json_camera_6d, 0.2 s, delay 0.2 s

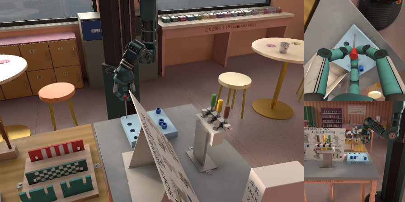R -129 -18 1170, -1 86 51, 85 -27 46, 11, tips 0 -15 151, 11 6 152, -13 7 152. Base. Camera 750, 0 -86 -52
{"arm": {"position": [-0.129, -0.018, 1.170], "rotation": [-0.533, -0.438, 0.724, 0.846, -0.270, 0.459], "gripper": 0.011, "thumb": [0.000, -0.015, 0.151], "index": [0.011, 0.006, 0.152], "middle": [-0.013, 0.007, 0.152]}, "base": [0.000, 0.000, 0.000]}

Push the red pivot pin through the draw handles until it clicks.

{"arm": {"position": [-0.107, -0.049, 1.146], "rotation": [-0.508, -0.396, 0.765, 0.862, -0.226, 0.455], "gripper": 0.010, "thumb": [0.000, 0.006, 0.139], "index": [-0.016, -0.009, 0.131], "middle": [0.014, -0.008, 0.132]}, "base": [0.000, 0.000, 0.000]}
